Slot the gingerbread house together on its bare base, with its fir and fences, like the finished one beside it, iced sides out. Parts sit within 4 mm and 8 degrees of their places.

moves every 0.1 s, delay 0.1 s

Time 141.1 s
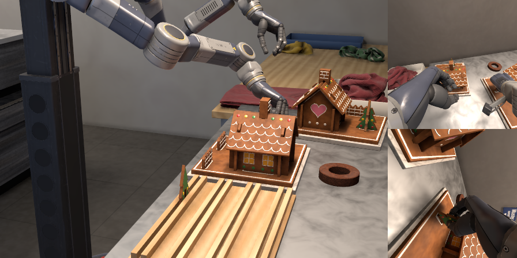C519 R554624594483584448597504475002t517539623i522557624m504556622r490540566l479539560e481560574 L561579659492587451401501517012t515467624i521440625m504439625r488439621l473437609e481584707

hold
hold
R499500499500499499500
R499501498499499499500
R498503498
R498504499
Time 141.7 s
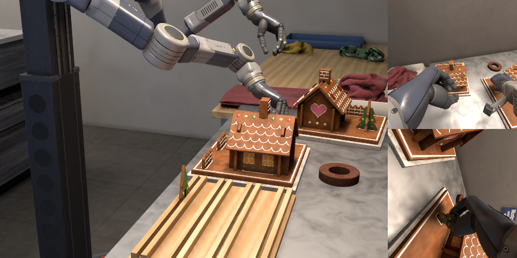C519 R554625593484583447597503476002t517539623i522557624m504556622r490540566l479539560e480561573 L561579659492587451401501517012t515467624i521440625m504439625r488439621l473437609e481584707

R499505499
R499506499
R498506499
R498506499
hold
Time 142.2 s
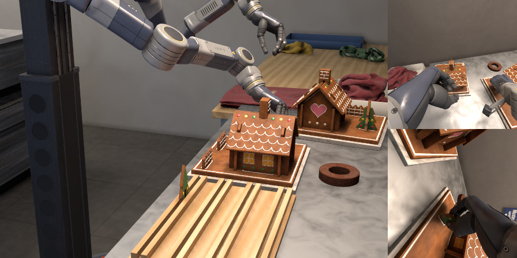C519 R554628593485583447597503476002t517539623i521557624m504556622r490540566l479539560e480561575 L561579659492587451401501517012t515467624i521440625m504439625r488439621l473437609e481584707

hold
R498502499t501511496i500495498m500496498
R498501499t500504499i500498500m500499500
R498500500t500499500i500501500m500501500
R498499500500500500500t500498500i500502500m500502500
Rt500497500i500503500m500503500
Rt500496500i500504500m500504500
